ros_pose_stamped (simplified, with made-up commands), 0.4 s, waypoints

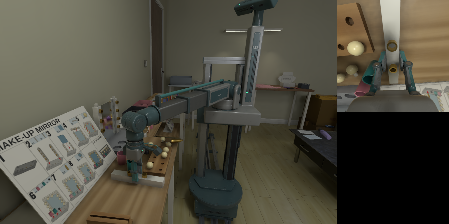R 716 -414 33, 0 1 -100, 100 -7 0, 29. Base. Camera 1306 -194 492, -94 -15 -29, -16 99 1
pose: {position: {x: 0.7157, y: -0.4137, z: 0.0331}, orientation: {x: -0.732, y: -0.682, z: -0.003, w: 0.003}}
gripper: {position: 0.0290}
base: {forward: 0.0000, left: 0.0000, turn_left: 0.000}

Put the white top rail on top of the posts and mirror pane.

pose: {position: {x: 0.6635, y: -0.4380, z: 0.1338}, orientation: {x: -0.817, y: -0.556, z: 0.086, w: -0.129}}
gripper: {position: 0.0000}
base: {forward: -0.0002, left: 0.0000, turn_left: 0.000}
